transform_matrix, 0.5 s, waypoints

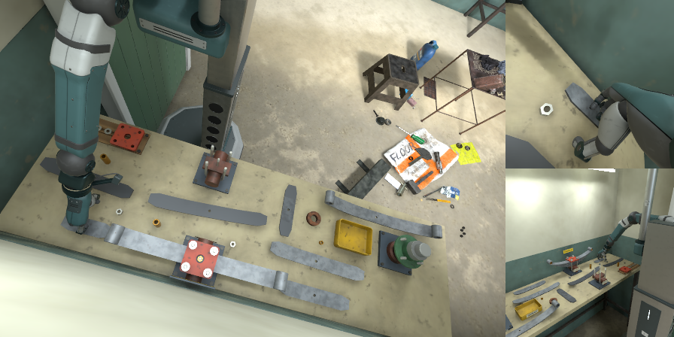R 130 665 17, 8 -11 -99, -1 99 -12, 42, tips 15 8 118, 15 85 119, 6 44 74. Base. Camera -218 740 866, -10 -41 -91, -95 -24 21
matrix: -0.996 -0.009 0.083 0.130 -0.019 0.993 -0.114 0.665 -0.082 -0.116 -0.990 0.017; gripper: 0.042; thumb: 0.015 0.008 0.118; index: 0.015 0.085 0.119; middle: 0.006 0.044 0.074
base: 0.000 0.000 0.000

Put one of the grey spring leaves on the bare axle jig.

matrix: -0.999 -0.013 0.053 0.098 -0.019 0.992 -0.123 0.657 -0.051 -0.124 -0.991 0.013; gripper: 0.043; thumb: 0.015 0.007 0.119; index: 0.015 0.088 0.120
